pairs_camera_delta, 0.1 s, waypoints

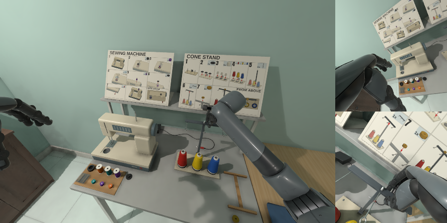R 217 59 674, -9 80 60, 15 -58 80, 13, tips 17 30 124, 25 60 125, 6 59 125, -14 58 121. L -315 60 287, 4 79 61, 13 60 -79, 96, tips 17 13 122, 29 -106 123, 6 -107 125, -18 -107 121. Base. Head -3 34. Camera 728, 0 -83 -56

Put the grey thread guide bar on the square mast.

R: position x=+0 y=-1 z=-1 grip=+6 thumb thumb_x=+0 thumb_y=-2 thumb_z=+0 index index_x=+0 index_y=+4 index_z=+0 middle middle_x=+0 middle_y=+4 middle_z=+0 ring ring_x=+0 ring_y=+3 ring_z=+0 | L: position x=+0 y=+1 z=+0 rotation rx=+0.1 ry=-0.2 rz=-0.2 | base forward=+0 left=+0 turn_left=+0.0 | head pan=-0.2 tilt=+0.1
